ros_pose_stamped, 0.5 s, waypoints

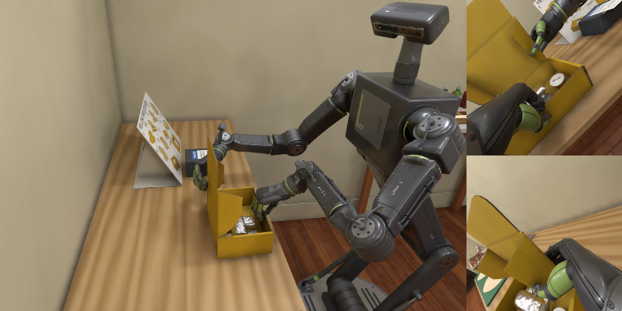R 590 -63 944, -18 94 -30, 98 17 -4, 41, tips 14 9 124, 21 65 126, 4 66 125, -12 67 121, -27 69 109. L 429 17 858, 17 -5 -98, -96 23 -18, 0, tips 16 -38 124, 21 -52 126, 5 -50 123, -12 -47 121, -28 -49 109. Base. Camera 686 914 1565, -15 -87 -47, -99 16 2
right_pose: {position: {x: 0.5898, y: -0.0633, z: 0.9440}, orientation: {x: -0.527, y: -0.611, z: -0.367, w: 0.462}}
right_gripper: {position: 0.0412}
right_thumb: {thumb_x: 0.0139, thumb_y: 0.0093, thumb_z: 0.1239}
right_index: {index_x: 0.0208, index_y: 0.0649, index_z: 0.1257}
right_middle: {middle_x: 0.0042, middle_y: 0.0661, middle_z: 0.1253}
right_ring: {ring_x: -0.0123, ring_y: 0.0666, ring_z: 0.1214}
right_little: {little_x: -0.0272, little_y: 0.0693, little_z: 0.1093}
left_pose: {position: {x: 0.4293, y: 0.0167, z: 0.8578}, orientation: {x: -0.616, y: 0.782, z: -0.074, w: 0.051}}
left_gripper: {position: 0.0000}
left_thumb: {thumb_x: 0.0161, thumb_y: -0.0384, thumb_z: 0.1240}
left_index: {index_x: 0.0213, index_y: -0.0522, index_z: 0.1262}
left_middle: {middle_x: 0.0046, middle_y: -0.0498, middle_z: 0.1231}
left_ring: {ring_x: -0.0123, ring_y: -0.0468, ring_z: 0.1214}
left_little: {little_x: -0.0277, little_y: -0.0492, little_z: 0.1087}
base: {forward: 0.0000, left: 0.0000, turn_left: 0.000}

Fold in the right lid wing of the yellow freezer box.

right_pose: {position: {x: 0.5958, y: -0.0567, z: 0.9442}, orientation: {x: -0.529, y: -0.610, z: -0.368, w: 0.462}}
right_gripper: {position: 0.0320}
right_thumb: {thumb_x: 0.0147, thumb_y: 0.0103, thumb_z: 0.1240}
right_index: {index_x: 0.0208, index_y: 0.0588, index_z: 0.1259}
right_middle: {middle_x: 0.0042, middle_y: 0.0564, middle_z: 0.1254}
right_ring: {ring_x: -0.0123, ring_y: 0.0568, ring_z: 0.1215}
right_little: {little_x: -0.0273, little_y: 0.0596, little_z: 0.1093}
left_pose: {position: {x: 0.4288, y: 0.0175, z: 0.8518}, orientation: {x: -0.615, y: 0.784, z: -0.070, w: 0.050}}
left_thumb: {thumb_x: 0.0182, thumb_y: -0.0575, thumb_z: 0.1170}
left_index: {index_x: 0.0195, index_y: -0.0358, index_z: 0.1191}
left_middle: {middle_x: 0.0041, middle_y: -0.0489, middle_z: 0.1222}
left_ring: {ring_x: -0.0123, ring_y: -0.0474, ring_z: 0.1214}
left_little: {little_x: -0.0278, little_y: -0.0492, little_z: 0.1087}
base: {forward: 0.0001, left: -0.0003, turn_left: 0.000}
